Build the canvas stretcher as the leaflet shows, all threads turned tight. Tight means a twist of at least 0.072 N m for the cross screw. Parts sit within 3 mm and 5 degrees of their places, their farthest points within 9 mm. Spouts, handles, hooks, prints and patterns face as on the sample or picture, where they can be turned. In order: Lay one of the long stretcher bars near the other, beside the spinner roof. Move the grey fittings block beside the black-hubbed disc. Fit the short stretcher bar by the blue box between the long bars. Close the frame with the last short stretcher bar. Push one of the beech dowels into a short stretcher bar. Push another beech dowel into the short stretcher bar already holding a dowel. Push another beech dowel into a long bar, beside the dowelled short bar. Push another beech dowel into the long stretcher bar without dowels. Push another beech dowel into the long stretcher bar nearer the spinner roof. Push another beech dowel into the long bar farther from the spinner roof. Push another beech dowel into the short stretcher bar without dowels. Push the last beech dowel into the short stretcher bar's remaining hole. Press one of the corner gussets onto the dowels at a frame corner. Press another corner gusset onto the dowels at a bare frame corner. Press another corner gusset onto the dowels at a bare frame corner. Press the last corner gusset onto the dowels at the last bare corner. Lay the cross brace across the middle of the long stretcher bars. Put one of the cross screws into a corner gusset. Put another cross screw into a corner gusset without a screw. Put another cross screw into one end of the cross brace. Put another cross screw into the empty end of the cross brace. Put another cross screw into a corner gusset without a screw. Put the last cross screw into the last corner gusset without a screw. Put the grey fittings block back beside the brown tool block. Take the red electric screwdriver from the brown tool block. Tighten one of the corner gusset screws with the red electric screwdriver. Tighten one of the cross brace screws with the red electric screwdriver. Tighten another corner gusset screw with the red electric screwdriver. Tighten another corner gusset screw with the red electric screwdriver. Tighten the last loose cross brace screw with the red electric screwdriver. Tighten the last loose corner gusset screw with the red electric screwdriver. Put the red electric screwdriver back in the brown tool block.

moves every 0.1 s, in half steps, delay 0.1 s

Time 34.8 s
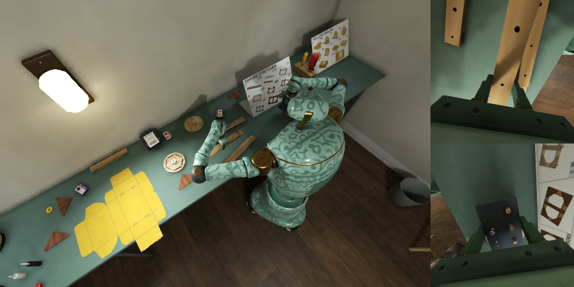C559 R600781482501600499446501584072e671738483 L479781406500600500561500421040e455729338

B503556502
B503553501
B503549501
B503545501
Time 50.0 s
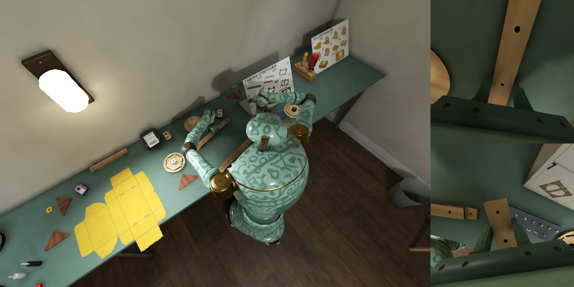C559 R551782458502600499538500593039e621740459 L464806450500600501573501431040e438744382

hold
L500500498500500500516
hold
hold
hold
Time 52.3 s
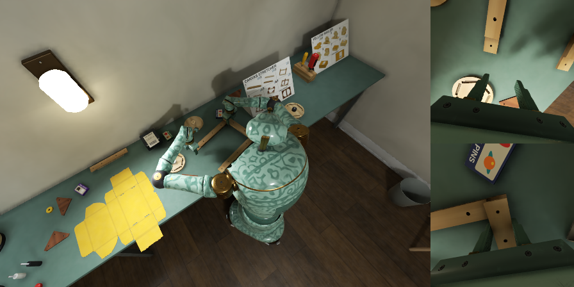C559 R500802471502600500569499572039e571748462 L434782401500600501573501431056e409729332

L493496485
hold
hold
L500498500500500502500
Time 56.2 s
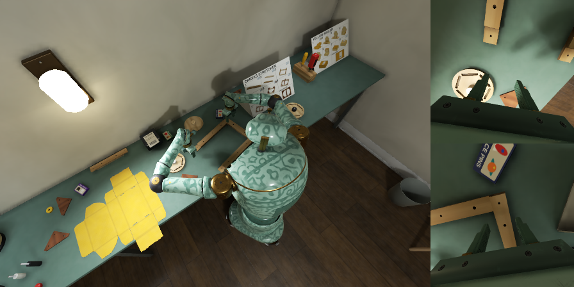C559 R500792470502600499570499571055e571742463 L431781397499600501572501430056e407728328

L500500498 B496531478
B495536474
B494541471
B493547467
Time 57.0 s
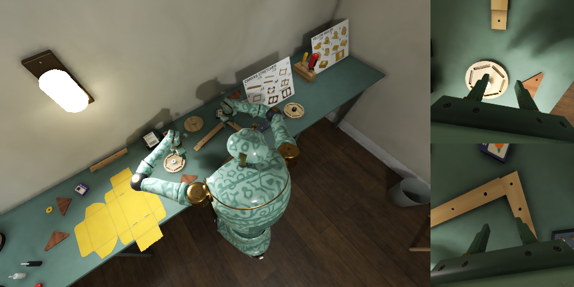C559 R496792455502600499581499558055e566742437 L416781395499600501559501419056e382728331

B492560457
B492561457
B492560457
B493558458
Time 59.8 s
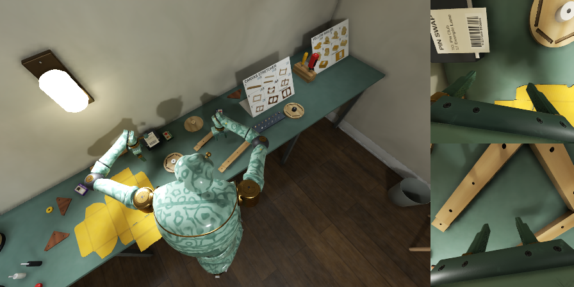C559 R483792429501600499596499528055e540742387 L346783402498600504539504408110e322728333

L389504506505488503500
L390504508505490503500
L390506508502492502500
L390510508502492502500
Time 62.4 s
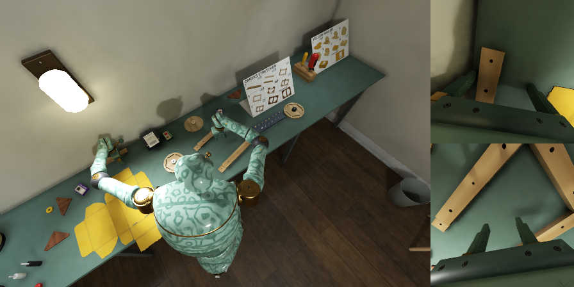C559 R483792429501600499596499528055e540742387 L296805407494600508555510417110e324736337

L500498500500500500460
L500498498500500500460
L500498498500500500460
L502500498500500500460
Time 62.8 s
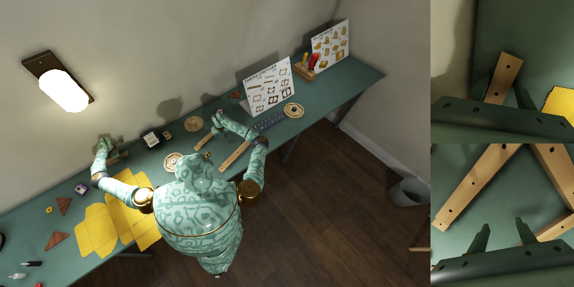C559 R483792429501600499596499528055e540742387 L296805407494600508555509417040e324736337

L500500500500500500460
hold
hold
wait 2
L500480500
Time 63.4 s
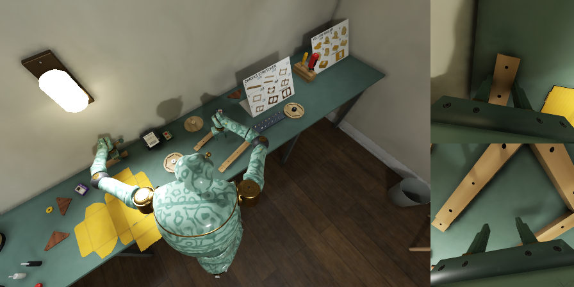C559 R483792429501600499596499528055e540742387 L296805407495600507555509417039e324736337

L502458498
L501442496493500497500
L503438495489500494500
L504450497488500492500
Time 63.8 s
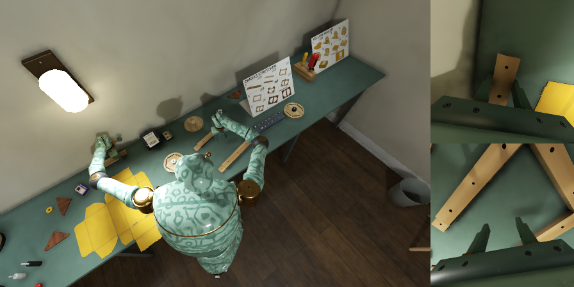C559 R483792429501600499596499528055e540742387 L296798407495600506555508417039e323734336

L502468498493500495500
L500484498
L500494498498500500500
hold
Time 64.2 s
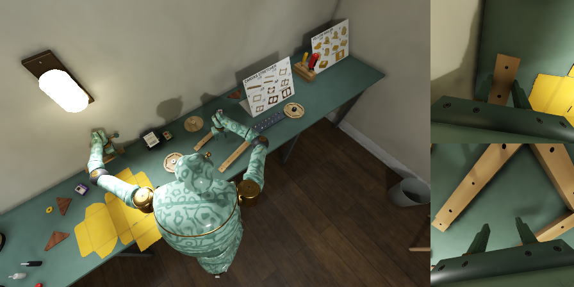C559 R483792429501600499596499528055e540742387 L296791407499600501555501417039e325731339

hold
hold
B499498502
B498494507
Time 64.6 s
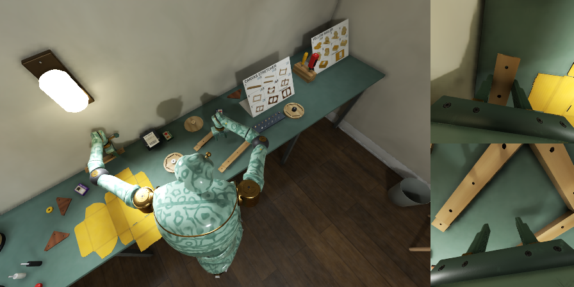C559 R483792429501600499596499528055e540742387 L296791407499600500555501417039e325731340

L502498500 B497489512
B496484517
B495479522
B494474528
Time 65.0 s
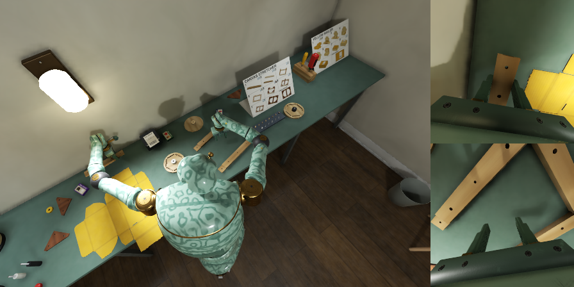C559 R482792429501600499595499531055e541742389 L297791400499600500558501419039e327731335

B493470532
B492466537
B491462541
B491458546
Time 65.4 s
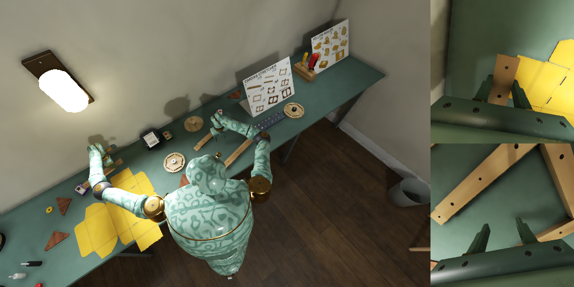C559 R481792429502600499591499540055e544742394 L300791381499600500566501425039e336731321

B490454550
B489451553
B488447556
B488444560
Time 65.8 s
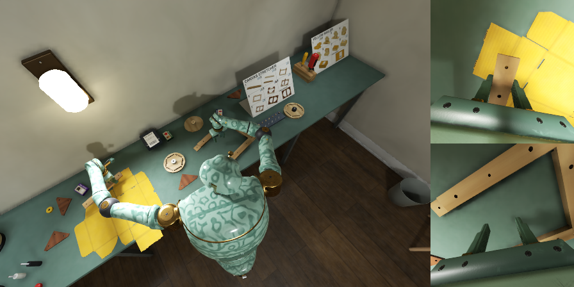C559 R479792428502600499585499553055e546742402 L307791354499600500576501435039e351731300

B488441563
B487438566
B487437568
B487435571
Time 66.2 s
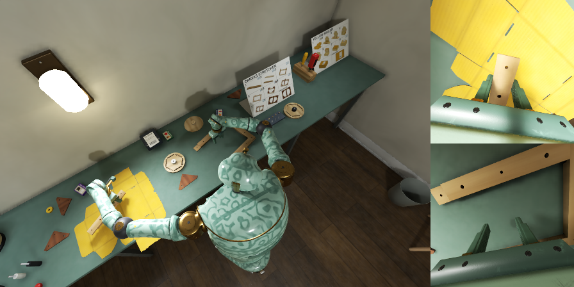C559 R478792426502600499573499568055e549742413 L322791322499600500587501451039e374731278

B487433572
B486431573
B486431574
B486431574
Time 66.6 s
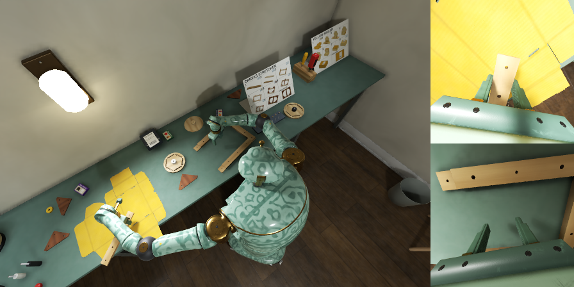C559 R477792424502600500557499582055e548742426 L346791289499600500595501470039e406731257

B486430576
B486430575
B486431574
B486431574
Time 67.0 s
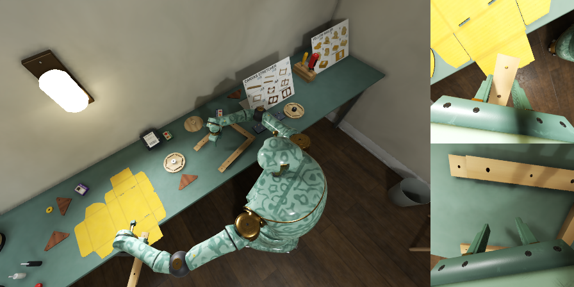C559 R475792421502600500538499592055e545742439 L377791262499600500600501491039e443731244

B487432573
B487433571
B487435569
B487438567
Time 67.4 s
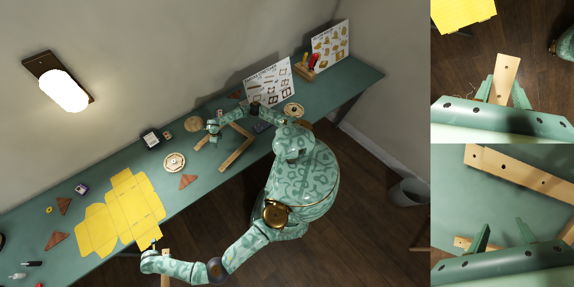C559 R475792419502600501518499598055e539742451 L412791243499600500599501512039e480731238

B487440565
B488443562
B489445559
B489448556
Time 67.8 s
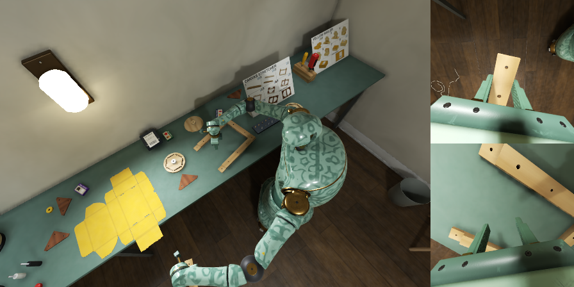C559 R475792417502600501499499600055e532742460 L446791231499600499595501531039e514731240

B489452551
B490456548
B491460544
B492464539
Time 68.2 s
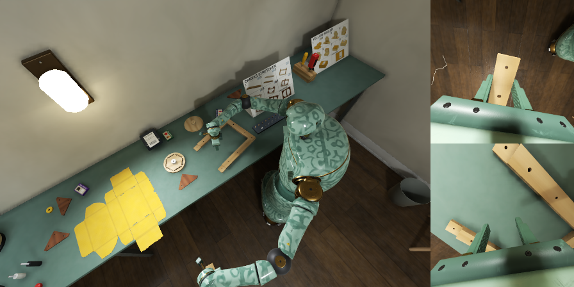C559 R475792415501600501485499599055e525742466 L474791228499600499590501544039e541731246

B492468534
B493473529
B494477525
B496482520
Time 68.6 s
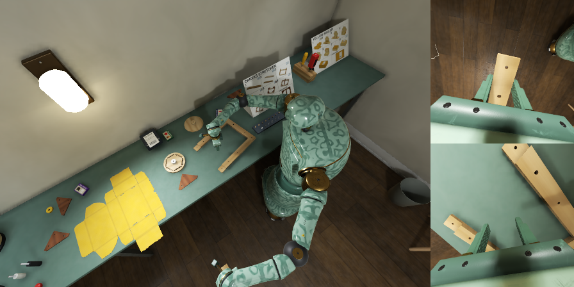C559 R476792414501600501475499597055e520742470 L492791227500600499585501553039e559731253

B497486515
B498491510
hold
hold
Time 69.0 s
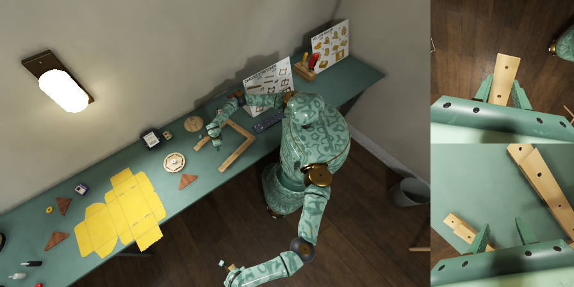C559 R475792413501600501471499596055e517742472 L500791228500600499583501556039e566731256

hold
hold
hold
R506498519 L498498523500486500500
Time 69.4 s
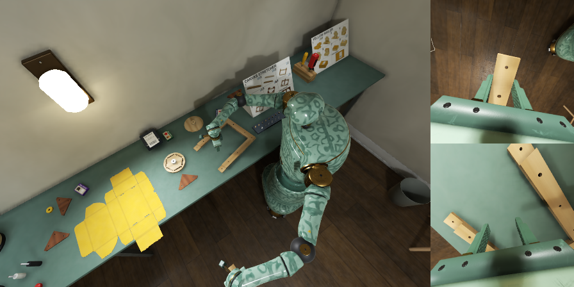C559 R475792413501600501471499596055e517742472 L500791227500600499583501556039e566731257

R509498539 L494500546500472500500
R512500555 L489500575500456500500
R513500559 L485500596500444500500
R511500547 L485502606500436500500
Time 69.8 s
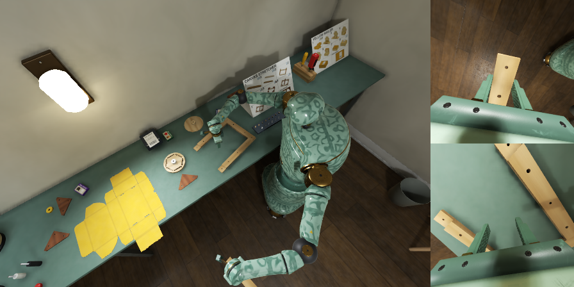C559 R477792421501600501471499596055e519742478 L498791239499600499567501574039e568731256

R507498529500500500500 L483502609502434500500
R506498513 L483502609502434500500
L483502611502434500500
L483502611500434500500
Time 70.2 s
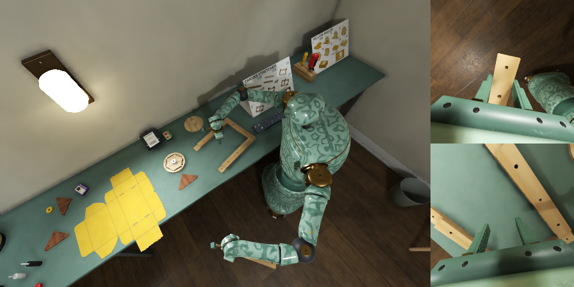C559 R479792427501600501471499596055e522742484 L494792261499600499526501597039e567733256

L483502611500434500500
L483502609502434500500
L481500609502434500500
L483502609500434500500
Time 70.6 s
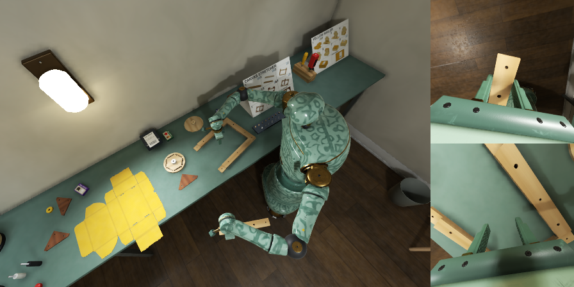C559 R479792427501600501471499596055e522742484 L490793284499600499478500598039e560736260

L483502611500434500500
L483502609502434500500
L483502609502434500500
L483502609500432500500
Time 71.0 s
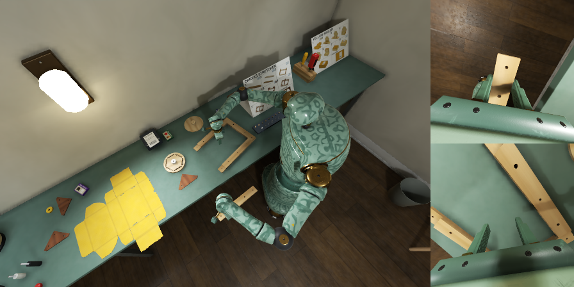C559 R479792427501600501471499596055e522742484 L486794307499600500436500576039e550741268

L483500609500434502500
L483502609500434502500
L483502609502434500500e449514568
L483502609502434500500e450504572
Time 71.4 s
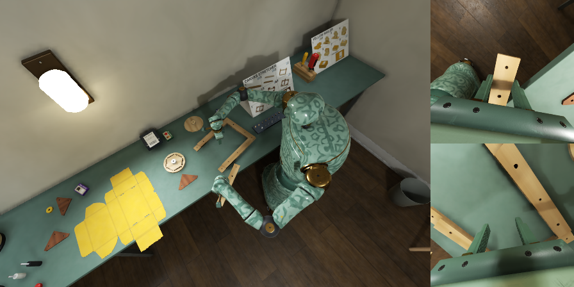C559 R479792427501600501471499596055e522742484 L483795330498600499407499538039e538746280

L483500609500434500500e451494576
L483500607500434502500e455490579
L483500609502436502500e460488584
L483502609502442502500e465490590
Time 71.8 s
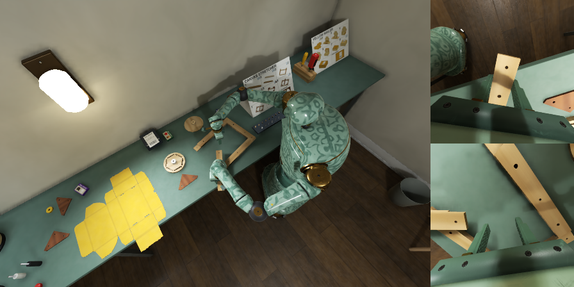C559 R479792427501600501471499596055e522742484 L479795353498600498400498490039e528745297

L483504609500448502500e471496597
R500500500 L483504607500448502500e477496600
L482506601502444502500e486498600
L487512574502442502500
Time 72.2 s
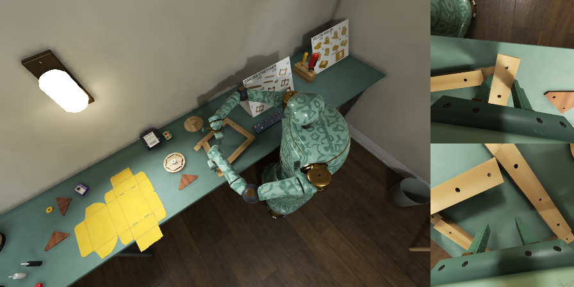C559 R478792427501600501471499596055e522742484 L476796376499600497412498453039e522743317

L493518542502448502500
L497522517502468502500
L499520506
L500512500
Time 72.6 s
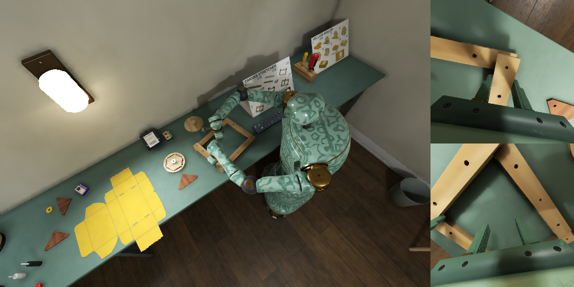C559 R478792427501600501471499596055e522741484 L474800384499600498430498428039e522746330

hold
hold
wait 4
L500504498
L500510498500498500500
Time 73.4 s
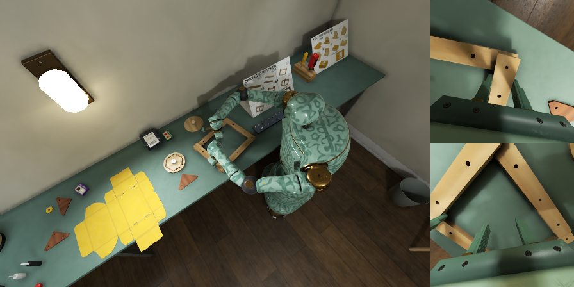C559 R478792427501600501471499596055e522741484 L474802384499600498430498429039e522747330

L502512498
L502512500
L502512502
L503510504
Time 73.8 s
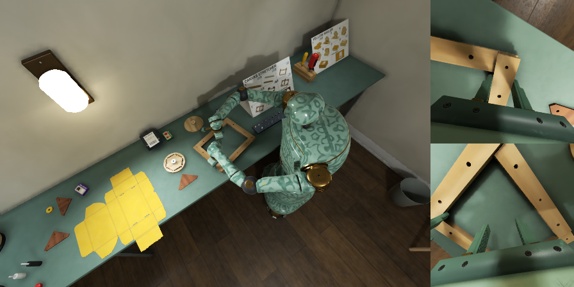C559 R478792427501600501471499596055e522741484 L474804383499600498431498428039e522748330

L502506502
hold
hold
hold
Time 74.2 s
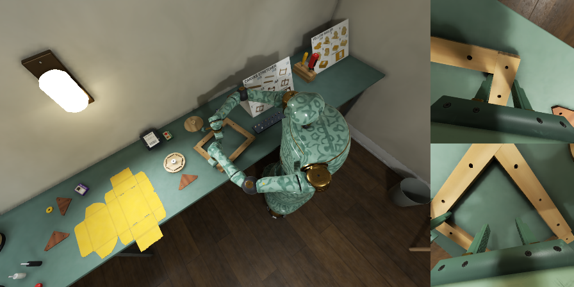C559 R478792427501600501471499596055e522741484 L475806384499600498431498428039e523749330

L502498500500500500516
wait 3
L500500500
hold
hold
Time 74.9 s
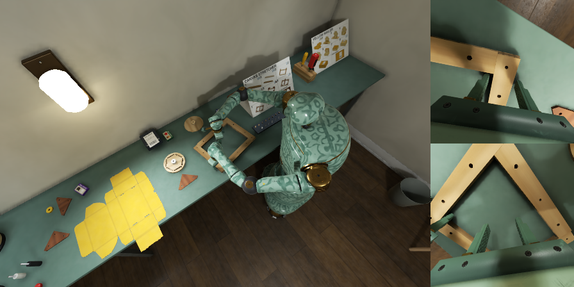C559 R478792427501600501471499596055e522741484 L474806384499600498431498428055e523749330

hold
R489502518500490500460 L502476502
R475506539500480500460 L504456501500506500500
R459508564500474500460 L511454504500532500500
R449512578500468502500 L522466508500560498500
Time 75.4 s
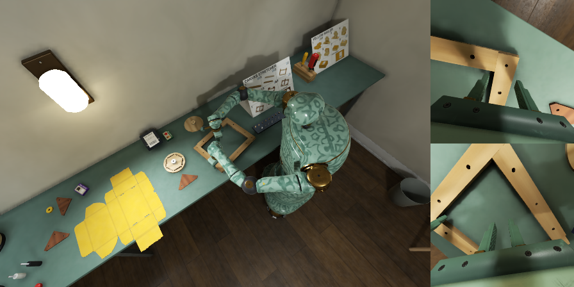C559 R476793431501600501465499594015e523741485 L475802384499600498430498429055e522747329

R441514588500466502500 L544480516500576498500
R443516588500464500500 L563488525502578498500
R452516574500460500500 L585494533502574498500
R465516555500458502500 L598496537500570498500
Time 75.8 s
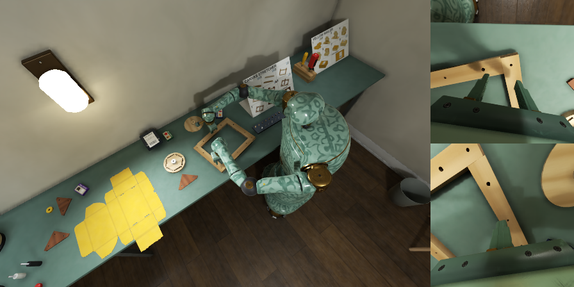C559 R465796448502600501444500583000e524739488 L483797387499600499404499470055e521743326

R481516530500470502500 L605498542500566498500
R492518514 L603498540500566498500
R500514502 L592500536500572498500
L577504531502574498500
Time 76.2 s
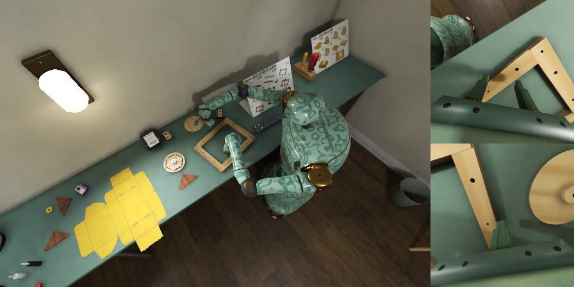C559 R460800456501600501428501569000e524739488 L503796395499600499402499519055e521742326

L553506521502568498500
R500498500500498500500 L528506511502556498500
L511512506500536500500
R502500500500500500500 L507516503500518500500
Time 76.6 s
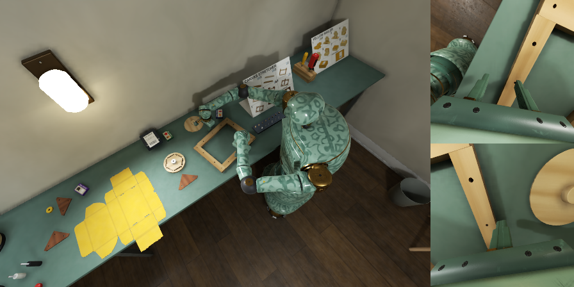C559 R460801456501600501428500569000e524739488 L515798400499600500423500563055e521741328

R502498500 L504512501
hold
hold
hold
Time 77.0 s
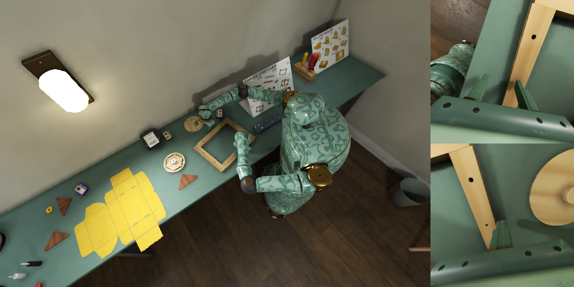C559 R460801456501600501428500569000e524739488 L515800400499600500428500569055e521742329

L500498500500500500460
L500498500500500500460
L500500500500500500460
L502500500500500500483
hold
